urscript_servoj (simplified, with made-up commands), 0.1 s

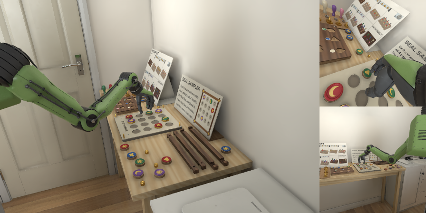R joints 34 3 80 -77 4, 661 -184 61, 0 0 -100, 100 -8 0, 46, tips 15 16 125, 24 78 126, 6 77 125, -10 40 66. Torso joints 688. Base. Camera -230 -954 561, 74 56 -39, 58 -81 -7
servoj([0.5944, 0.0495, 1.3975, -1.3460, 0.0657])
rq_move(132)
set_thumb([0.015, 0.016, 0.125])
set_index([0.024, 0.078, 0.126])
set_middle([0.006, 0.077, 0.125])
set_ring([-0.010, 0.040, 0.066])
set_torso([0.688])
set_base([0.000, 0.000, 0.0000])

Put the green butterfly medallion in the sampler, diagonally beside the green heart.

servoj([0.5960, 0.0491, 1.3949, -1.3459, 0.0650])
set_index([0.023, 0.078, 0.126])
set_middle([0.006, 0.078, 0.125])
set_base([0.000, 0.000, 0.0002])
